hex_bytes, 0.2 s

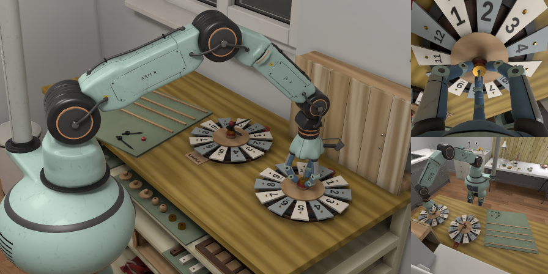R 284 915 1296, 0 100 0, -56 0 -83, 27, tips 0 -22 146, 18 11 146, -19 10 146. Base. Camera 974, 0 51 86, 100 0 0

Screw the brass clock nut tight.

8008008007FF7FE2EFC7A80080080081A807800800800800800800800
